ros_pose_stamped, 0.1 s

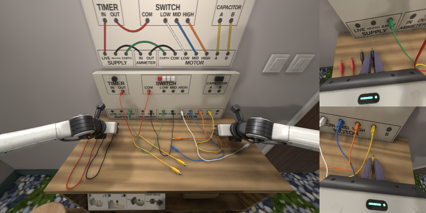R 565 -303 877, 65 1 -76, 1 -100 0, 12. L 568 259 877, 65 2 -76, 2 -100 0, 12. Base. Head 1 35. Camera 157 1 1324, 82 1 -57, 2 -100 0
right_pose: {position: {x: 0.5647, y: -0.3032, z: 0.8769}, orientation: {x: -0.938, y: -0.006, z: -0.347, w: 0.002}}
right_gripper: {position: 0.0118}
left_pose: {position: {x: 0.5678, y: 0.2587, z: 0.8770}, orientation: {x: -0.939, y: -0.011, z: -0.344, w: 0.005}}
left_gripper: {position: 0.0121}
base: {forward: 0.0000, left: 0.0000, turn_left: 0.000}
head: {pan: 0.016, tilt: 0.610}

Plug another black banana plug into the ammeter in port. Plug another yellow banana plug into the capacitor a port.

right_pose: {position: {x: 0.5587, y: -0.3033, z: 0.8779}, orientation: {x: -0.938, y: -0.006, z: -0.346, w: 0.002}}
right_gripper: {position: 0.0000}
left_pose: {position: {x: 0.5638, y: 0.2586, z: 0.8830}, orientation: {x: -0.939, y: -0.011, z: -0.343, w: 0.005}}
left_gripper: {position: 0.0000}
base: {forward: 0.0001, left: 0.0000, turn_left: 0.000}
